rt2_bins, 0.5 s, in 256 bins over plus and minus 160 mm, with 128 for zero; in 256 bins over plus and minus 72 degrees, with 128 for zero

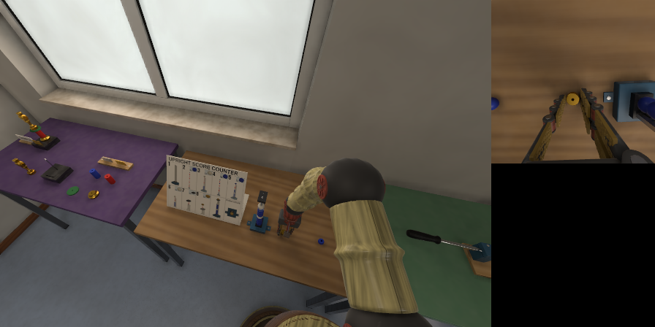R 466 244 24, 1 0 -100, -23 97 0, 33. Camera 45 233 991, 56 31 -76, 48 -88 0

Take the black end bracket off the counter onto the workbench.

0 128 128 136 128 128 128 178
